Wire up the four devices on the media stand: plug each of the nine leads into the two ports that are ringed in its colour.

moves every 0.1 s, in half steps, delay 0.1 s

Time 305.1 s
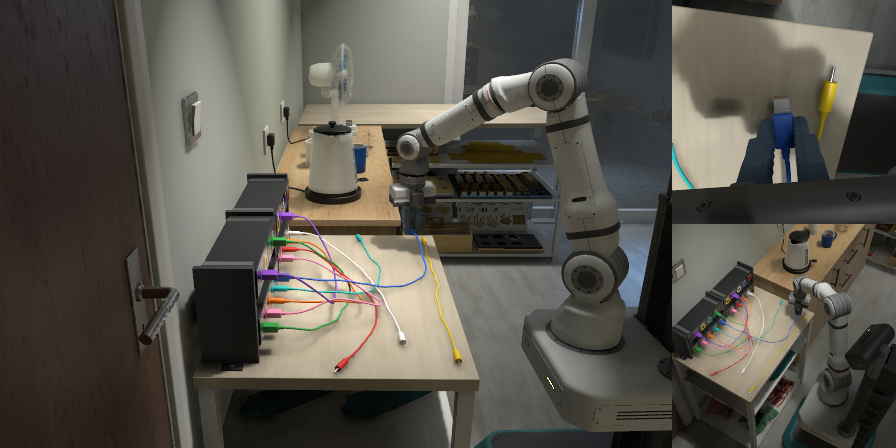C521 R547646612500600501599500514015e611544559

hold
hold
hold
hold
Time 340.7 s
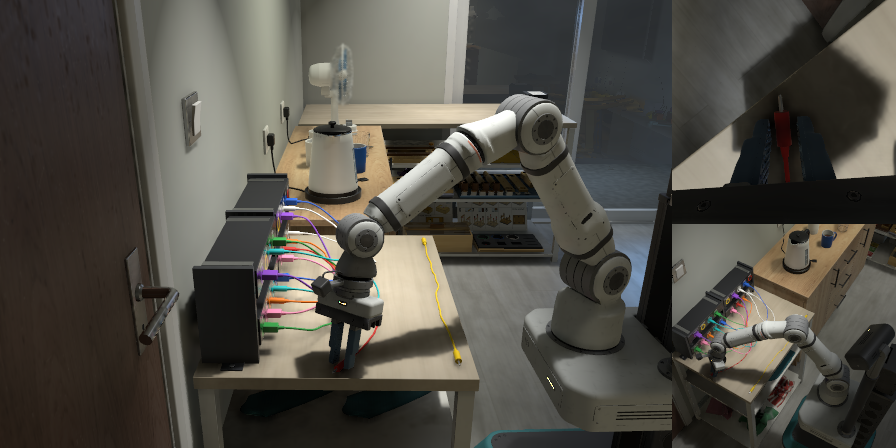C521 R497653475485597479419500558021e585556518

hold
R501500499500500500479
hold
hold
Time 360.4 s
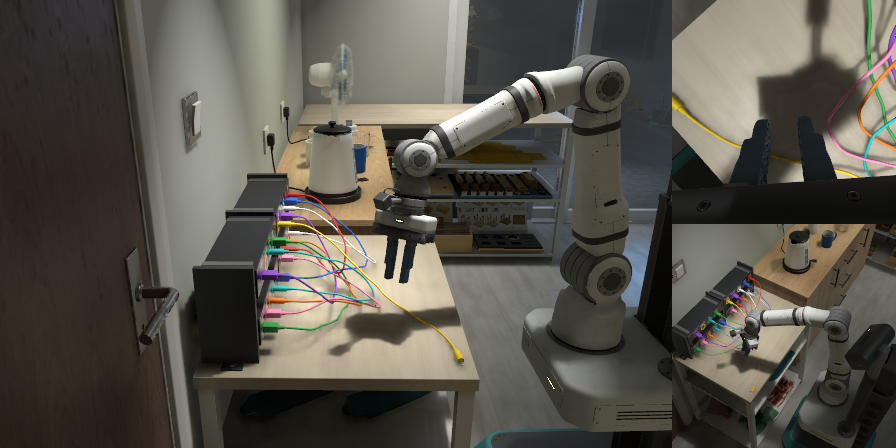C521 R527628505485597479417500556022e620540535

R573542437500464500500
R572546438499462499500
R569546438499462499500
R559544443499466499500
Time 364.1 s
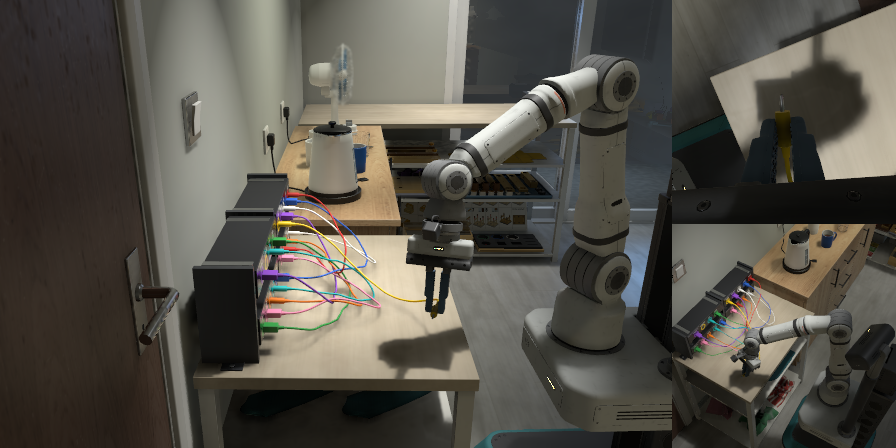C521 R538631485491597476406500535011e623540533

R423466525500538500500
R421472528501538501500
R418476528501538501500
R418478528499538501500
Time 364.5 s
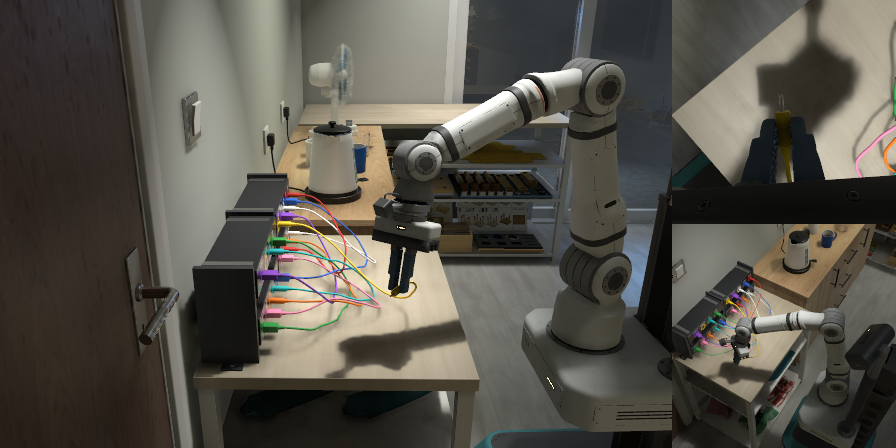C521 R522623491485597480420500561011e616541531

R418480528499538501500
R417480530501538501500
R417482530501538501500
R417484530500538500500
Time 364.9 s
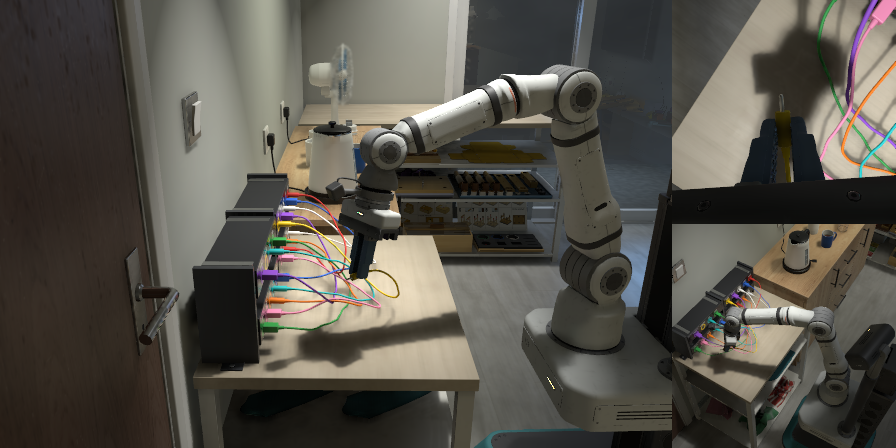C521 R504619497480597485441500580011e606544530

R418482531499538501500
R417482530500538503500
R419484530501538501500
R429494525501538501500
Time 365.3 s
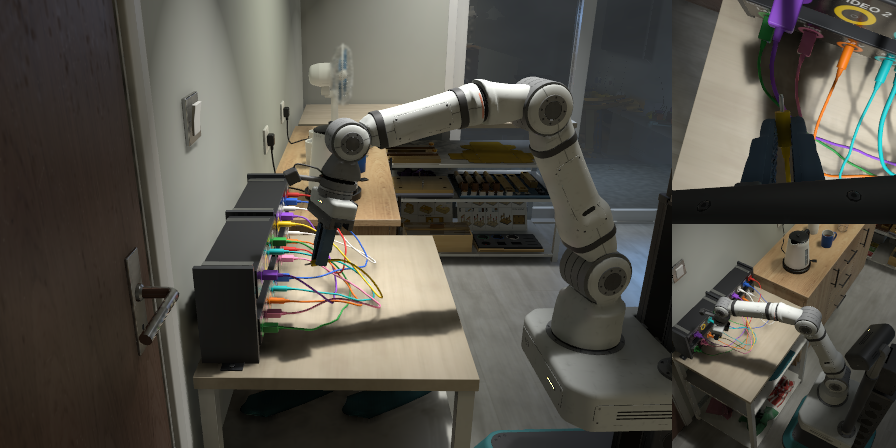C521 R486615504476597491466500594011e593549529

R440504521501538501500
R457512518501536501500
R468518512500532500500
R478518507499526501500
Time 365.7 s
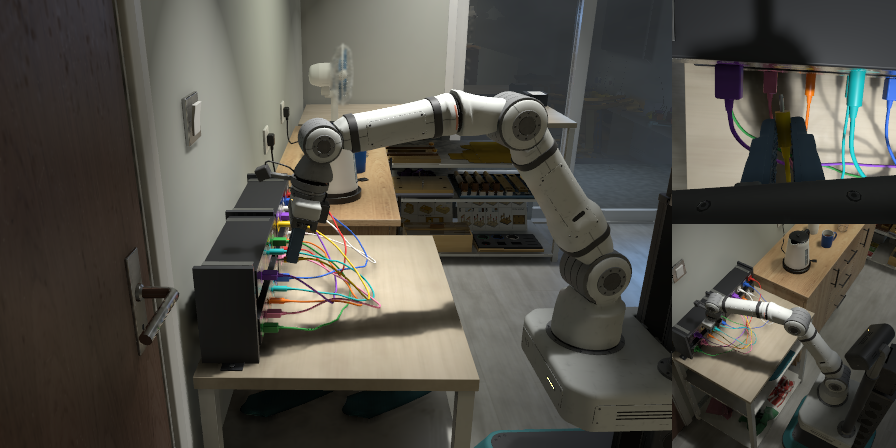C521 R474617509475597499493500600011e582556527

R485512505499518501500
R493506505500510500500
hold
hold
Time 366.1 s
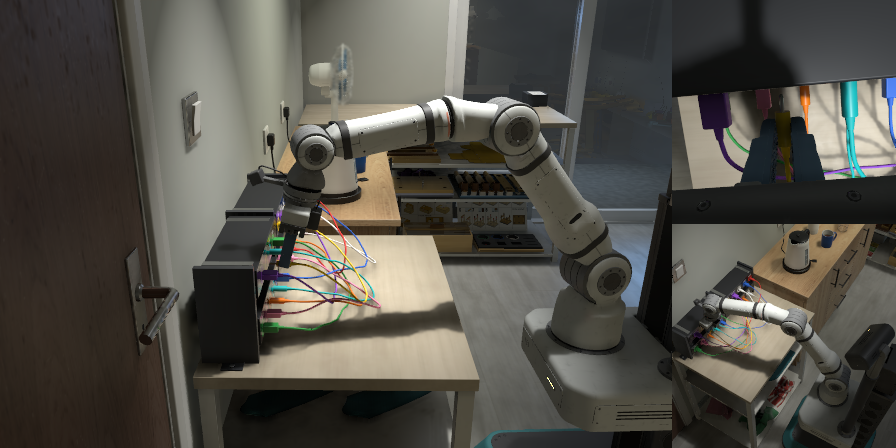C521 R472619510475597501505500600011e578558527

hold
R499500499
R493500499
R490500499
R492500500
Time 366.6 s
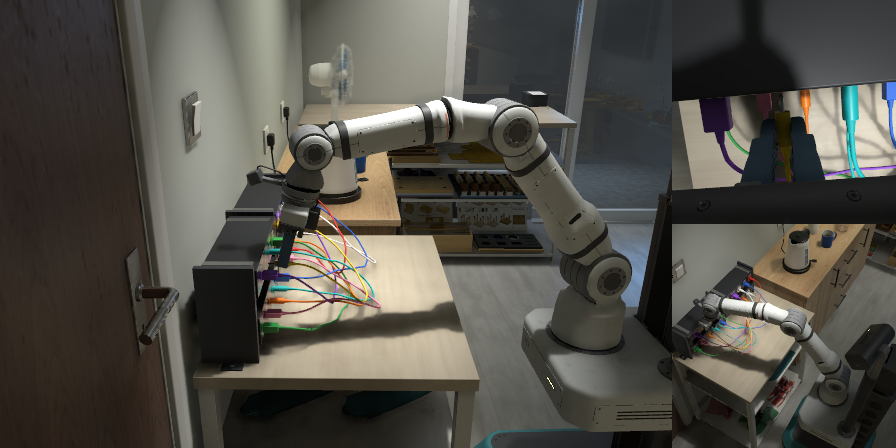C521 R471619510475597501504500600011e577559526

R492498500
R489498501
R489500501
R487500499
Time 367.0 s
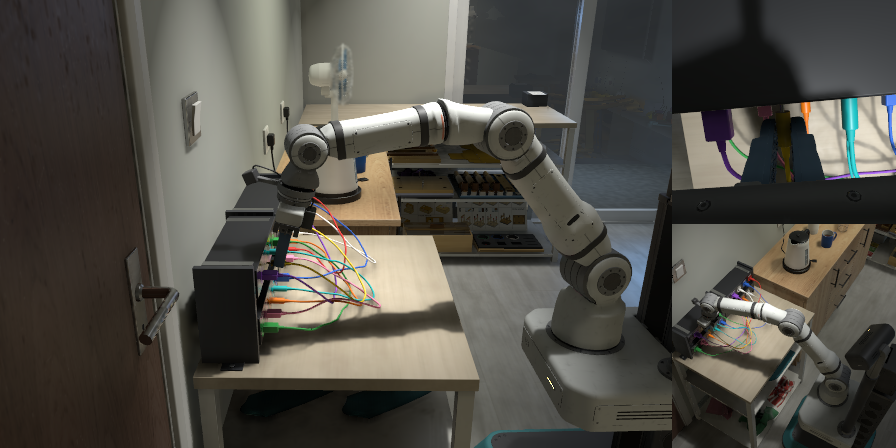C521 R469619510475597501505500600011e575560526

R484502499
R486502501
R483502501
R482502500
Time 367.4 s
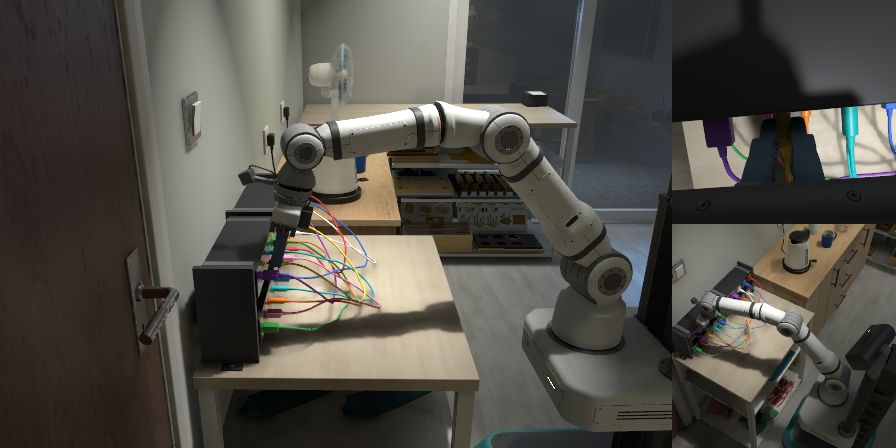C521 R468619510476597501504500600011e573562526

R479502500
R479502500
R482502500
hold
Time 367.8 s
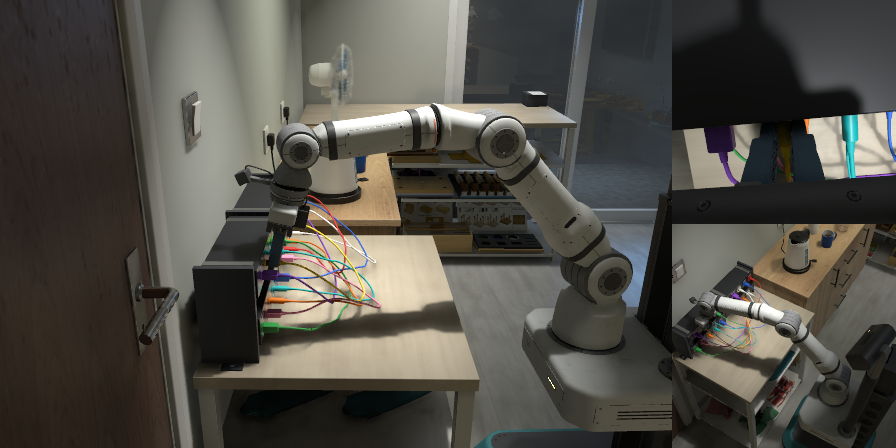C521 R467619510477597501504500600011e571564526

R484502499
R489502501
R493502499
R497502500
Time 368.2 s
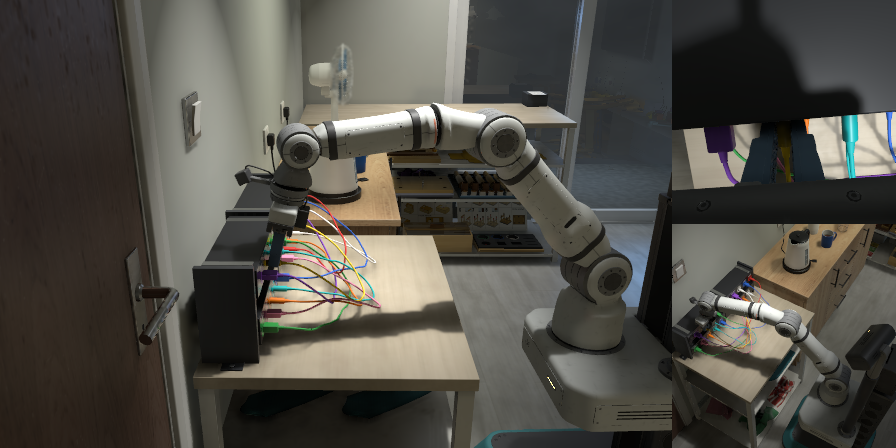C521 R467619510476597501504500600011e572563526

R499502499
hold
hold
R499502499500500500519
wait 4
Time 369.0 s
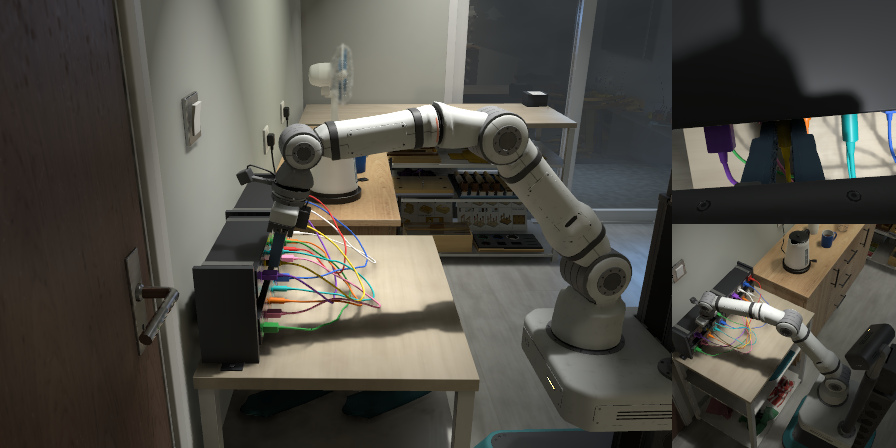C521 R467619510475597501504500600011e573562526

hold
hold
hold
hold
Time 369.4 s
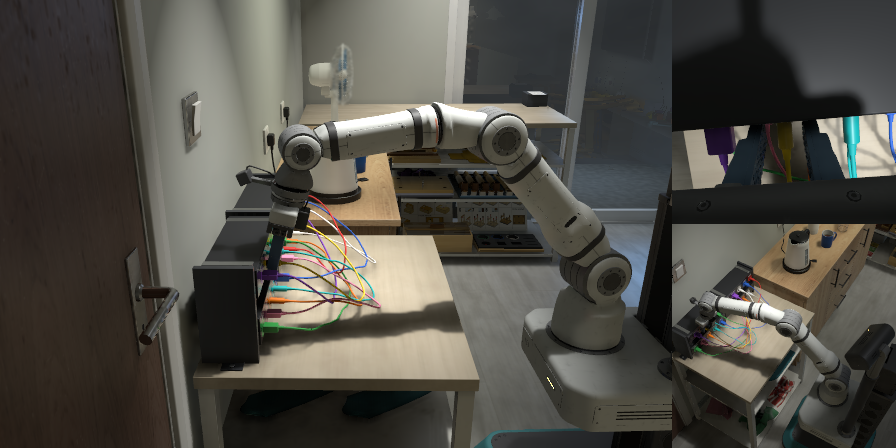C521 R466619510475597501504500600030e573562526

hold
R504492501
R510480501
R522464506
R532450518500500503500
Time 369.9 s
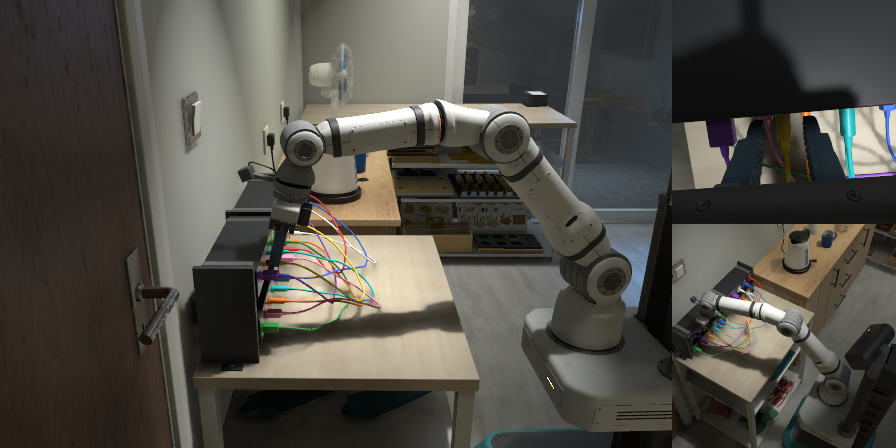C521 R468616510475597501504500600030e574562526

R542440538
R548436554500500506500
R550438564500500506500
R550436567500500506500
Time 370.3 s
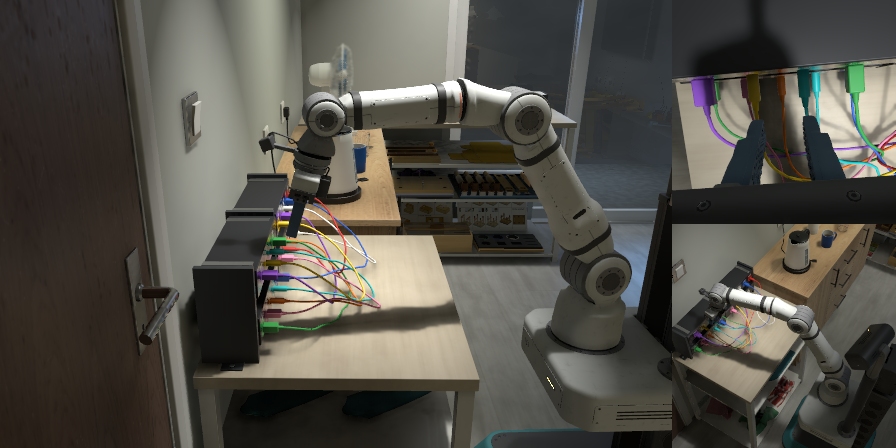C521 R477604519472596501504500600030e584554530

R550438567500500506500
R550438567500500506500
R550436567500500506500
R549438565
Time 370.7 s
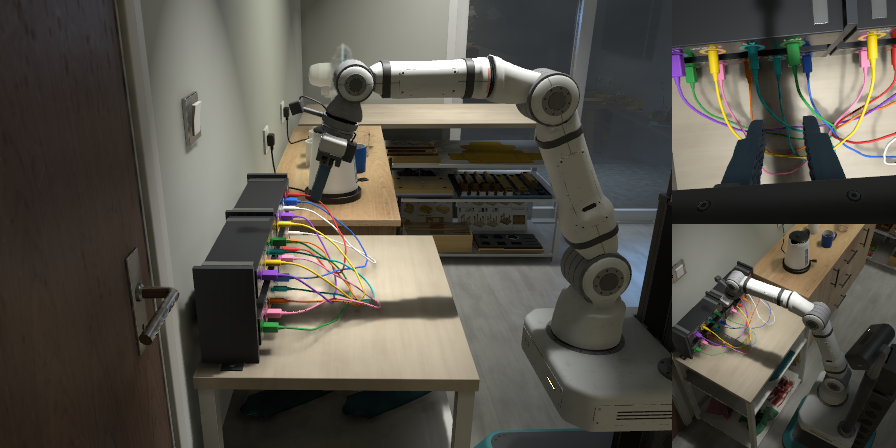C521 R488590533467594501504500600030e598546536

R549442563502502504500
R546446560500502506500
R539452552
R529462540500500503500
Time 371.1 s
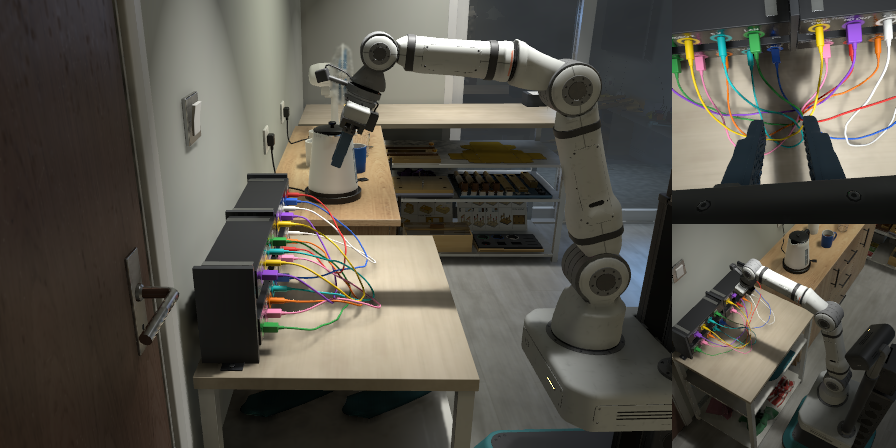C521 R499578546464593501505500600030e610542540

R517478523
R509490511
hold
hold
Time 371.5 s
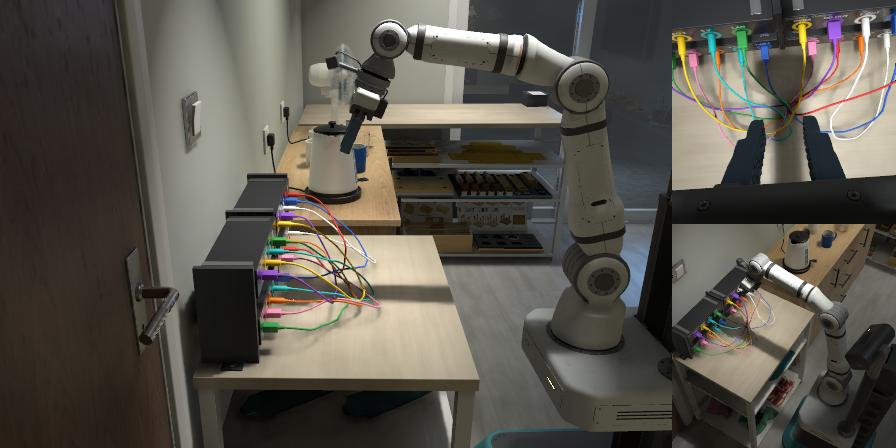C521 R502574551463593501505500600030e614541541

hold
hold
hold
hold
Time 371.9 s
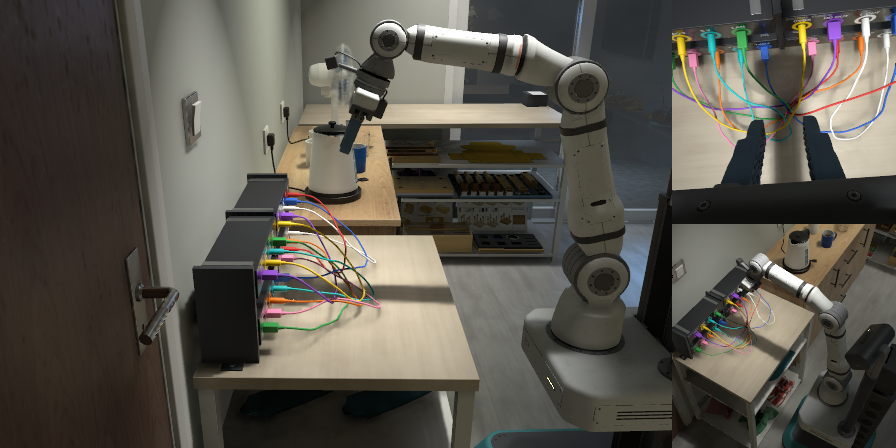C521 R502574551463593502505500600030e614541541

hold
hold
hold
hold
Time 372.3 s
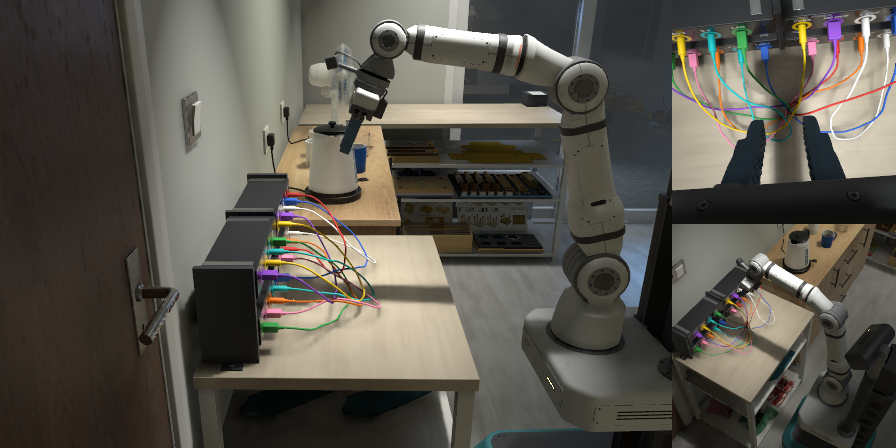C521 R502574550463593502505500600030e614541541

done
